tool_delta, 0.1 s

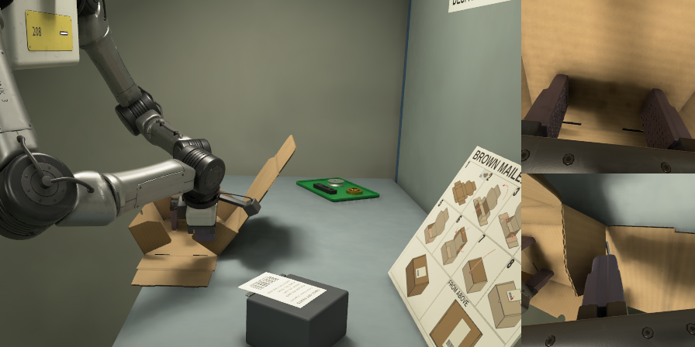R -105 371 1066, 2 89 46, 1 46 -89, 0. L -157 419 1276, 0 100 0, -100 0 0, 74. Base. Camera 1253, 0 22 98, 100 -2 0

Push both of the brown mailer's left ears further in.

R483514489504503504501 L500500490500500500519 B500500500
